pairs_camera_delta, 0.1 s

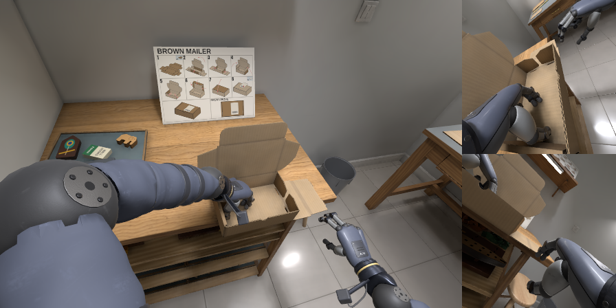R 292 237 689, -23 5 97, -8 -100 3, 52, tips 15 13 125, 23 80 125, 7 80 125, -10 41 66, -21 39 60. L 17 170 674, -11 71 70, -76 39 -52, 53, tips 15 -14 124, 24 -82 126, 6 -80 125, -9 -40 66, -22 -39 60. Base. Camera 1437, 11 -71 -70

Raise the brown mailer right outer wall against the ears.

R: position x=-4 y=+38 z=+36 rotation rx=-0.1 ry=+2.2 rz=+2.0 grip=+1 thumb thumb_x=+1 thumb_y=+1 thumb_z=+0 index index_x=+0 index_y=+0 index_z=+0 middle middle_x=+0 middle_y=+0 middle_z=+0 little little_x=+0 little_y=+0 little_z=+0 | L: position x=-2 y=+7 z=+4 rotation rx=-1.1 ry=-0.4 rz=+0.6 grip=+1 thumb thumb_x=+0 thumb_y=+0 thumb_z=+0 index index_x=+0 index_y=+0 index_z=+1 middle middle_x=+0 middle_y=-4 middle_z=+1 ring ring_x=+0 ring_y=+0 ring_z=-1 little little_x=+0 little_y=+0 little_z=-1 | base forward=+0 left=+0 turn_left=+0.0
